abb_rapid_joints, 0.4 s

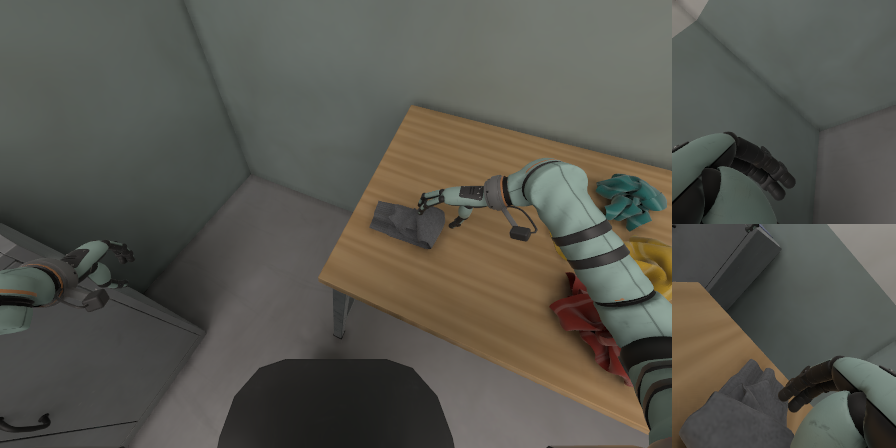R joints 24 47 -8 106 107 -85 -15, 471 -227 69, 8 18 -98, 41 89 19, 62, tips 13 2 105, 18 76 105, 4 76 105. L joints -45 88 26 142 46 -61 93, 334 394 92, 9 1 -100, -97 -23 -9, 34, tips 13 -16 104, 18 -63 105, 3 -62 105. Torso joints 224. Base. Head 0 48. Camera 145 0 535, 55 0 -83, 0 -100 0
T_ROB_R: MoveAbsJ [24.2,47.5,-8.0,106.4,106.9,-84.7,-15.1], vmax, fine, tool0;
T_ROB_R: g_MoveTo 61.7;
T_ROB_R: Set_thumb [12.8,1.9,104.6];
T_ROB_R: Set_index [17.8,76.3,105.1];
T_ROB_R: Set_middle [3.5,76.2,105.1];
T_ROB_L: MoveAbsJ [-45.3,88.3,26.4,142.4,45.9,-60.8,93.0], vmax, fine, tool0;
T_ROB_L: g_MoveTo 34.0;
T_ROB_L: Set_thumb [12.6,-16.0,104.2];
T_ROB_L: Set_index [17.6,-62.9,105.4];
T_ROB_L: Set_middle [3.4,-62.4,105.4];
Set_torso [224.3];
Set_base [0.0,0.0,0.0];
Set_head [0.0,48.1];

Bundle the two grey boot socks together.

T_ROB_R: MoveAbsJ [17.0,39.6,-2.0,100.9,110.6,-79.0,-32.6], vmax, fine, tool0;
T_ROB_R: g_MoveTo 61.8;
T_ROB_R: Set_thumb [12.8,1.8,104.6];
T_ROB_R: Set_index [17.7,76.1,105.1];
T_ROB_R: Set_middle [3.6,75.5,105.1];
T_ROB_L: MoveAbsJ [-45.2,88.4,26.4,142.4,45.9,-60.8,93.1], vmax, fine, tool0;
T_ROB_L: Set_thumb [12.5,-16.1,104.2];
T_ROB_L: Set_index [17.6,-63.1,105.1];
T_ROB_L: Set_middle [3.5,-63.3,105.6];
Set_base [0.1,0.1,0.0];
Set_head [-0.1,48.1];
